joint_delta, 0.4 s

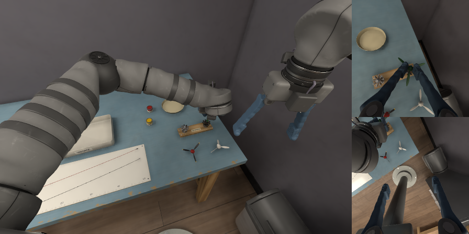R joints 105 52 -80 129 -113 125 -144, 367 -195 308, 0 0 -100, 0 -100 0, 124. L joints 93 2 -111 87 -147 80 -108, 618 -93 109, 59 -4 -81, -7 -100 0, 15. Camera 99 8 626, 68 7 -73, 10 -99 0

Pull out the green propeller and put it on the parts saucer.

L504500501502503502498486
